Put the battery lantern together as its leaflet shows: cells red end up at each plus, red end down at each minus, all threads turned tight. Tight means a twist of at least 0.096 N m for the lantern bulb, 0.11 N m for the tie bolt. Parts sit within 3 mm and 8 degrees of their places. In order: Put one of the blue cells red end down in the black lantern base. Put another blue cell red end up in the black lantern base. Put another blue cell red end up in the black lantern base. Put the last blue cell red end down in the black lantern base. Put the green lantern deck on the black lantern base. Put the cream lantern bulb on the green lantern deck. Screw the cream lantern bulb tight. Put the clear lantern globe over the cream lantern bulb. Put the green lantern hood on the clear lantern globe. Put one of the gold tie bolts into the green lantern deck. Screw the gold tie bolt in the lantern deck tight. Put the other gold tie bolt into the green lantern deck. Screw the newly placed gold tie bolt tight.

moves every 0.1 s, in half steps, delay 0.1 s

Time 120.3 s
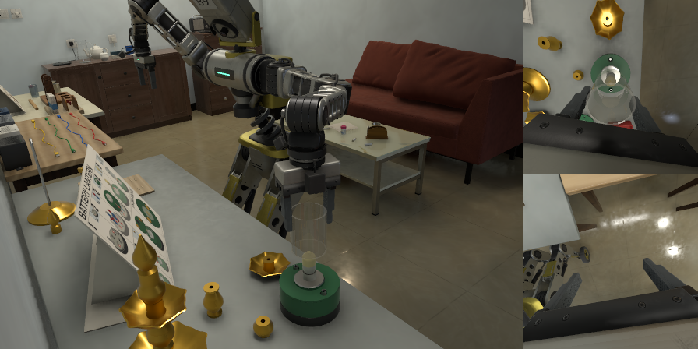C524 R371591698500600500439500580110e396507637 L515608422500600500596500528070e536563490

hold
hold
L500516500498500501500
L500532500
L502538499
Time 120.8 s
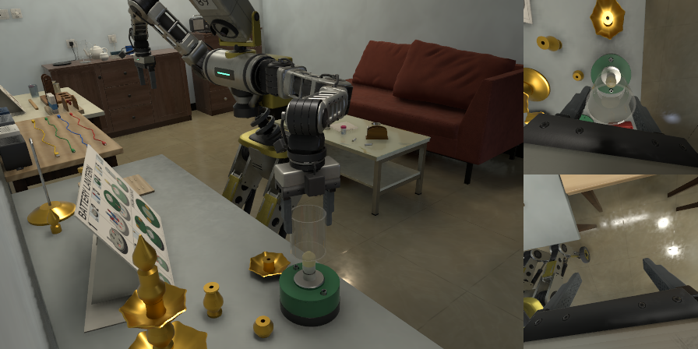C524 R371591698500600500439500580110e396507637 L515610422500600500596500528070e537563490

L499540498
L500542500
L500540500
L500534500
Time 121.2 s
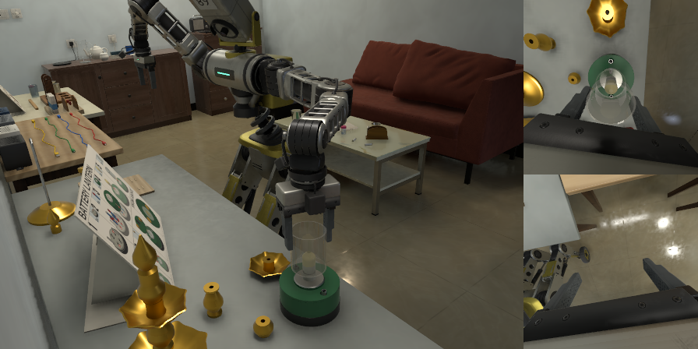C524 R371591698500600500439500580110e396507637 L515619422500600500596500528070e538565491

L500526500
L500514500
hold
hold
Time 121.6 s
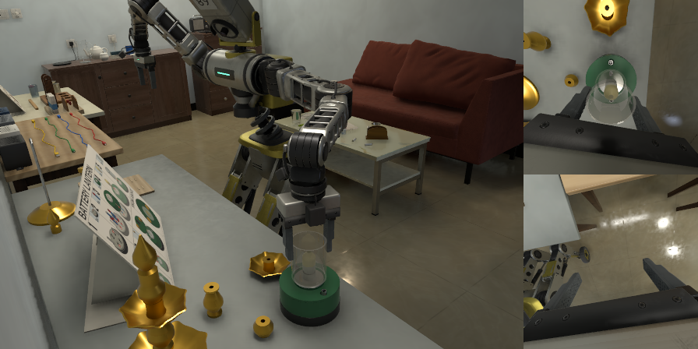C524 R371591698500600500439500580110e396507637 L515624422500600500596500528070e538567491

L500500500
L500504500
L498510501
L500512503
L501510502500500500526
L500506500
